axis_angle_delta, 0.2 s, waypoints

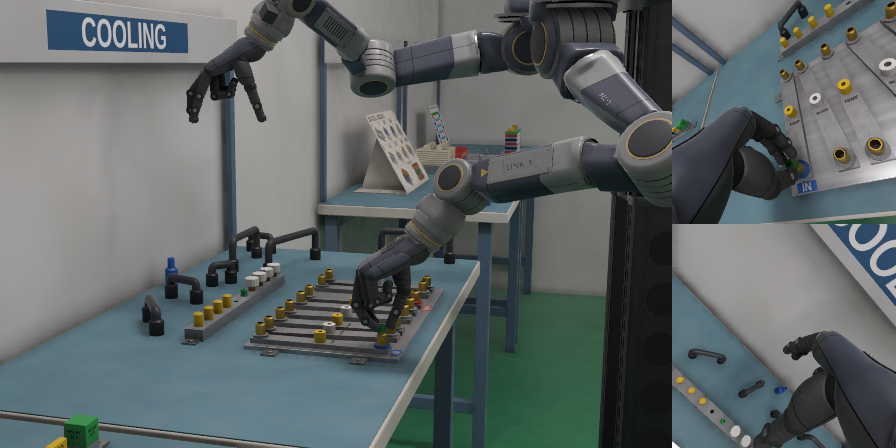R 631 18 350, -1 0 -100, 100 0 -1, 96, tips 15 -12 123, 23 106 124, 6 106 125, -10 40 66, -21 39 60. L 361 268 57, 1 0 -100, -100 -2 -1, 9, tips 15 -34 125, 24 -58 126, 7 -58 126, -10 -42 59, -21 -41 54. Base. Camera 379 1584 440, 4 -98 -18, -100 -4 0

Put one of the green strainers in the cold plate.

right position: 1.5 0.0 -0.2; rotation: 0.35 -0.94 0.04 0.5; thumb: 0.0 0.0 0.0; index: 0.0 0.0 0.0; middle: 0.0 0.0 0.0; ring: 0.0 0.0 0.0; little: 0.0 0.0 0.0
left position: 1.0 -1.1 1.8; rotation: -0.03 0.01 -1.00 1.7; gripper: 2.1; thumb: 0.0 0.6 0.0; index: 0.0 -0.7 0.0; middle: 0.0 -0.7 0.0; ring: 0.0 0.1 0.3; little: 0.0 0.1 0.1
base: 0.0 0.0 0.0
